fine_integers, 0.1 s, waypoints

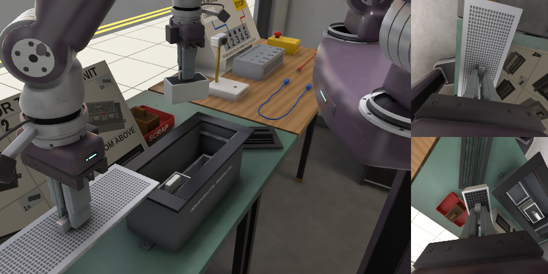R 435 -158 227, 0 -1 -100, -58 82 -1, 12. L 491 325 210, 1 0 -100, 93 -37 1, 11. Base. Camera 280 647 549, 11 -84 -52, -99 -15 4
43481,-15757,22726,9498,-29893,119,1157,49082,32507,20974,25957,17650,130,1149,0,0,0

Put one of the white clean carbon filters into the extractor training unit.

41081,-10845,22729,12826,-28617,-58,0,49082,32460,21034,26017,17530,113,0,-16,-24,11
